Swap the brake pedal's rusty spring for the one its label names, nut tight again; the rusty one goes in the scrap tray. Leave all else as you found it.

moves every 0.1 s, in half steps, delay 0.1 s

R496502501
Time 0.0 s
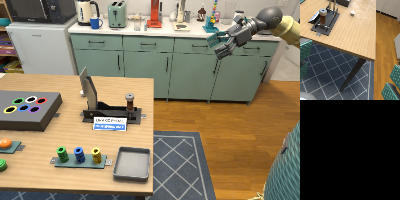C537 R568575442417555500499498600112e724591447

R484502499498502499500e502488501
R461502497497506497500e497438522
R443504493493510496500e481404536
R432506489487514494500
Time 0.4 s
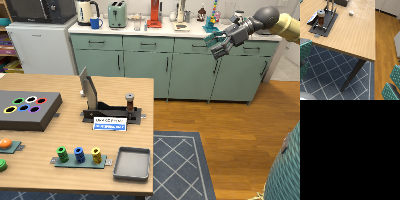C537 R563575442418557501502500600112e723583451

R431506487486516491500
R429506486486516491500
R431508485484520490500
R436508482482522490500e439384523
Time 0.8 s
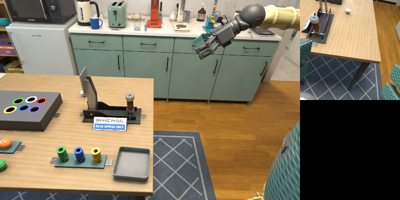C537 R549576439422562505514510599112e711552461

R440510484480522491500e434388513
R439510485480522491500e428402511
R439514481477528488500e412406510
R434516475471534486500
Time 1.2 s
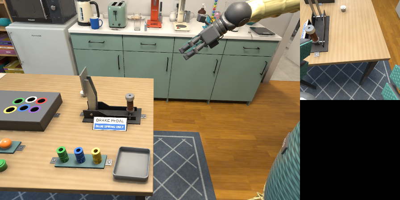C537 R536578435428569508532523592112e692525466

R429516471469536485500
R429518467469540485500
R428522465466546482500
R428524465464552481500
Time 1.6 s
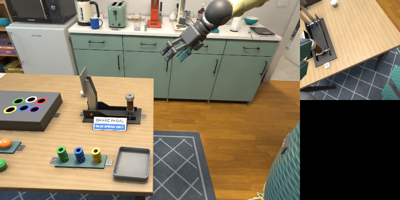C537 R522581428439579510559537571112e665505467

R425526459461560478500
R423528452460568476500
R423530446460576474500
R428532446463580472500
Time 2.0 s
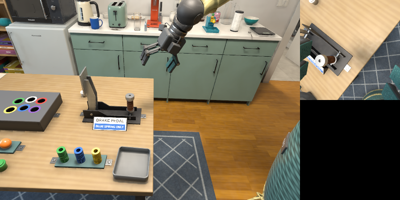C537 R506586418459591509589538523112e633492462

R432534447467582472500
R437534449472584471500
R443532451477580473500
R452526456483570475500
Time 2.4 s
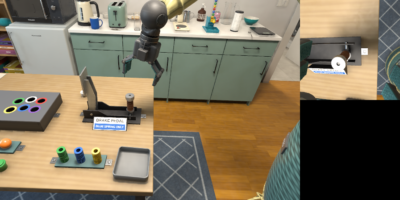C537 R492593406485599504589516458112e601488451

R466522465490554480500e437492461
R476516477494536485500
R485510488496520492500
R492504497
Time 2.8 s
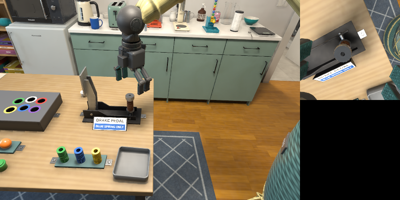C537 R485597399500600500569500428112e584488443

R498504499500502500500
hold
hold
R489520509500498500460
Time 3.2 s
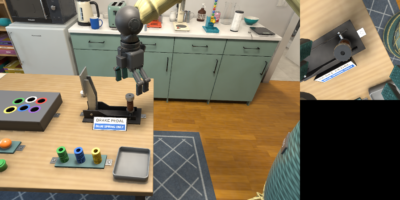C537 R485597399500600500568500426112e582488442

R483538518500498500460
R484550516500498500460
R490550509
R496540505
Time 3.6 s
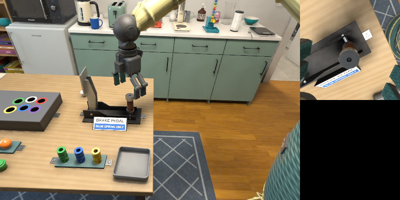C537 R483604402500600500569500427112e579492443

R497532501
R497520501500500500460
R497510501500500500462
hold
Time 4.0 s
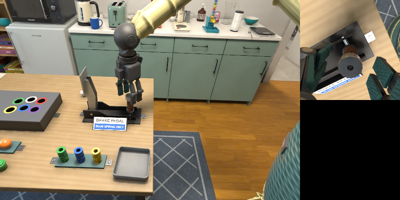C537 R483610402500600500569500427065e577495443

hold
hold
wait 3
R496506501
hold
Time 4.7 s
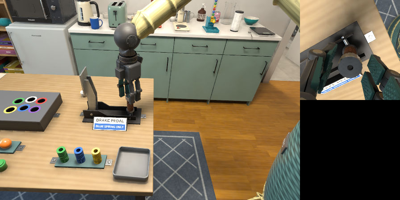C537 R483610402500600500569500427052e577495443

hold
hold
R499502502500500500497
R501500503500500500460
R499502502500500500460
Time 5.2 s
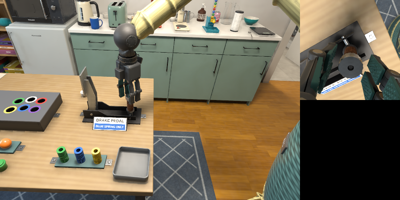C537 R483610402500600500569500427051e577495443

R497502501500500500464
hold
hold
hold
R497504501498456499500
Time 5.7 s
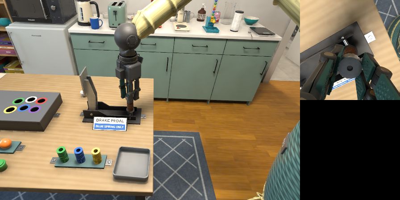C537 R483610402500600500569501427031e577495443

R497504501498410499500
R497502501498392499500
R497502501498390499500
R496502499498390499500
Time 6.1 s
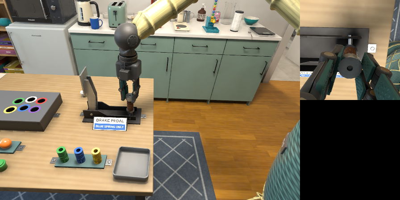C537 R483610402499600500598501482031e579500448

R496502499498390499500
R496502499499394497500
R496502499501396498500e516526522
R496502499500396500500
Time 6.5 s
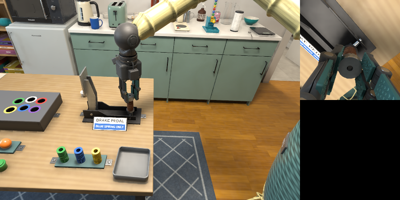C537 R483610402500600500581500558031e580509453

R497502501498396499500
R497502501499396497500
R496502501500396500500
R496502499500396500500
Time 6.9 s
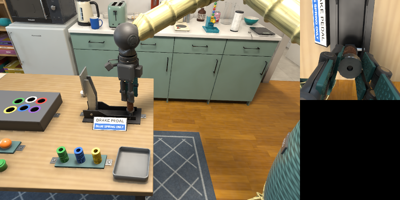C537 R483610402500600500517500599031e581516457

R496502501500396500500
R496502501500396500500
R496502501500396500500
R496502501500396500500e513518513
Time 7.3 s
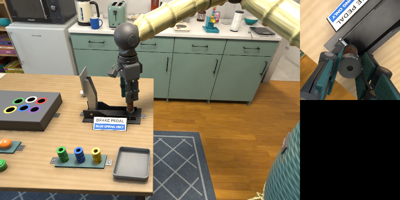C537 R483609402500600500443500582031e581521460

R496502501500396500500
R496502501500396500500
R496502501500396500500
R496502501500396500500
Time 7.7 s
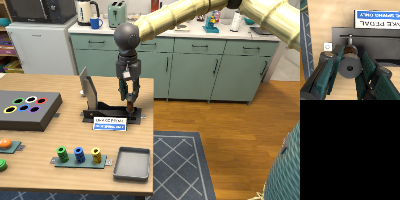C537 R483609402500600500402500518031e582527462

R494502500500396500500
R494502500500396500500
R494502500500396500500e508512507
R494502500500396500500
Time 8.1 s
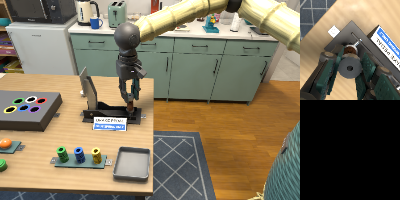C537 R483609402500600500412500453031e582530463

R494502500500396500500
R494502500500404500500
R494502500500438500500
hold
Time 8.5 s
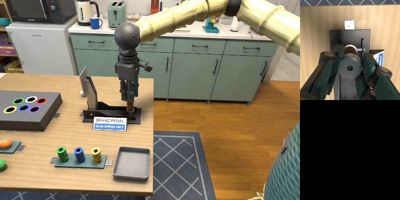C537 R483609402500600500474500403031e583534464

hold
hold
R497504501500500500500
hold
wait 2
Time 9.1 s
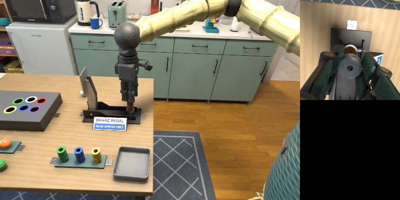C537 R483609402500600500478500402031e583535464

R494504500500496500515
R492502499500498500500
R494502500500536500500
R496504499500578500500
R498504499500600500500
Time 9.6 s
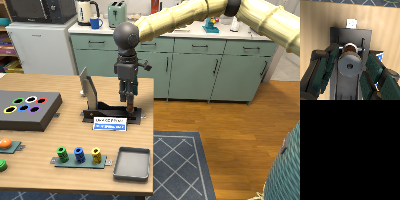C537 R482609402500600500470500405046e582534464

R497502501500604500500e506472496
R497502501500604500500
R499504502500604500500
R497502501500602500500
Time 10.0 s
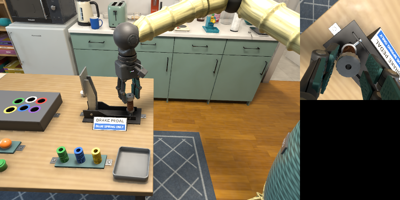C537 R482609402500600500412500452046e582530463

R498504499500602500500e508474496
R498504499500604500500
R497504501500604500500
R497502501500604500500
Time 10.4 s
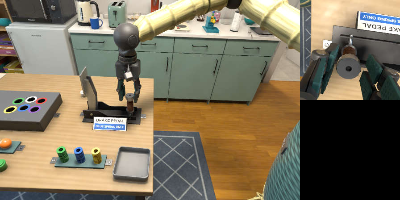C537 R483609402500600500404500527046e582526461

R498502499498604499500
R497502501498604499500
R497504503500604500500e509466492
R497504501500604500500
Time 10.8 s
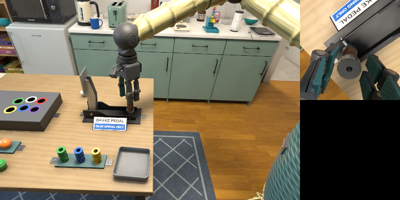C537 R482609402500600500450500587046e581520459

R497502501500602500500
R497502501500604500500
R498502499500604500500
R498504499501602498500e505460485
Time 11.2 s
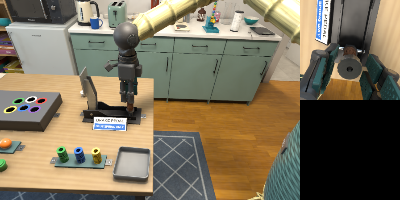C537 R482609402500600500526500597046e581515457

R497504501500604500500
R497504501500604500500
R497502501500606500500
R497502501500608500500
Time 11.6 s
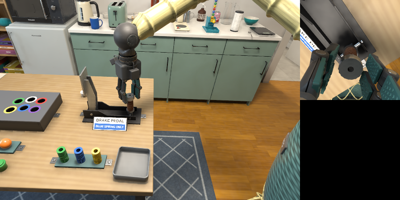C537 R483610402500600500586500551046e580508453

R497502501500608500500
R497502501500608500500e503448472
R497502501501608498500
R497504501501602498460
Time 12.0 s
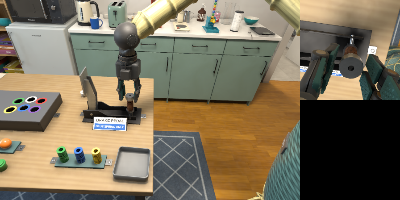C537 R482609402499600500596501473046e578500448

R497502501500570500460
R498502499500526500460
R497502501500466500467
R497502501500416500500
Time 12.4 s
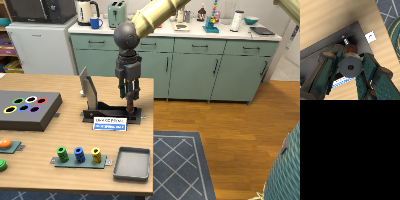C537 R483609402500600500571500429033e577494443

R497502501500394500500
R497502503500390500500
R495502502500390500500
R495502502500392500500
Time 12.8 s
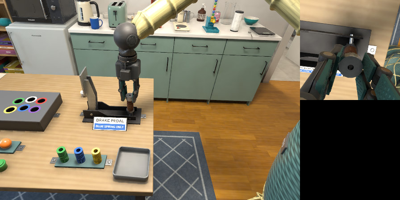C537 R483609402500600500600500492033e579502449

R495502502498394499500e519526525
R495502502498396499500
R495502502500396500500
R493502502500396500500
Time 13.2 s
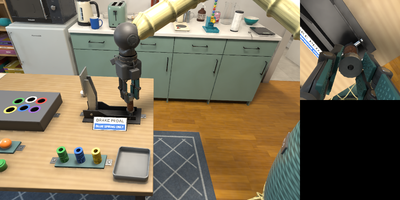C537 R483609402500600500575500566033e580510454

R493502502500396500500
R493502502500396500500e515522518
R493502502499396502500
R493502502499396502500
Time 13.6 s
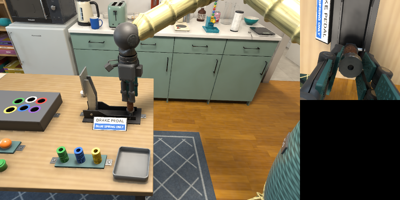C537 R483609402501600500508500600033e581517458

R491502501499396502500
R491502501499396502500
R492502499497396501500
R492502499498396499500
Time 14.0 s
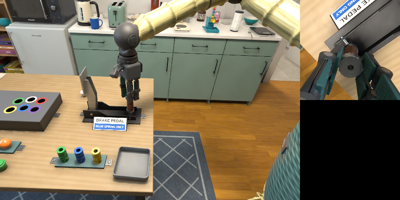C537 R483609402500600501435500576033e581522460

R492502499498396499500
R492502499498396499500e509516510
R492502499498396499500e509518510
R492502497498396499500e509516510
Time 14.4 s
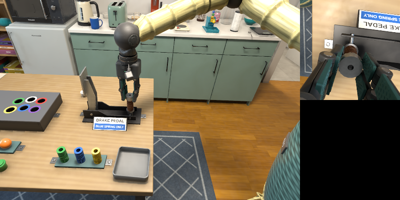C537 R483609402500600501400500509033e582527462

R492502497498396499500
R492502497498396499500
R492502497498396499500
R494502498500396500500
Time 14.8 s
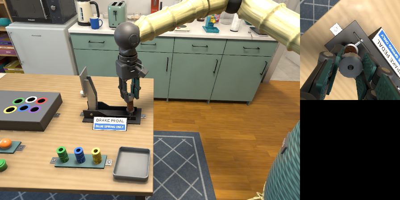C537 R483609402500600500417500444033e582532463

R494502498500402500500
R494502498500438500500
hold
hold
